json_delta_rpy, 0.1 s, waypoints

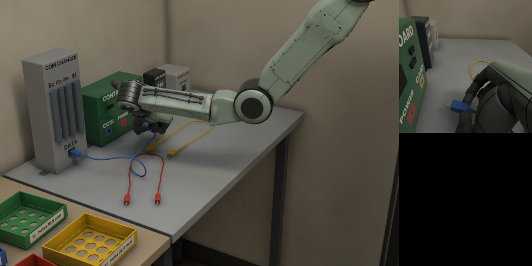R 688 -134 36, 40 -31 -86, -60 -80 0, 3, tips 21 39 128, 26 69 131, 8 53 76, -14 51 68. Camera 46 1352 782, 27 -86 -42, -95 -30 0

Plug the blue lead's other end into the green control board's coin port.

{"arm": {"position": {"x": 11.3, "y": 29.0, "z": 2.9}, "rotation": {"roll": -0.6, "pitch": 0.4, "yaw": 12.0}, "grip": 0.00, "thumb": {"thumb_x": 4.0, "thumb_y": 19.0, "thumb_z": -9.0}, "index": {"index_x": 3.0, "index_y": -19.0, "index_z": -12.0}, "middle": {"middle_x": 0.0, "middle_y": 1.1, "middle_z": -0.3}, "ring": {"ring_x": 0.0, "ring_y": -0.1, "ring_z": 0.0}}}
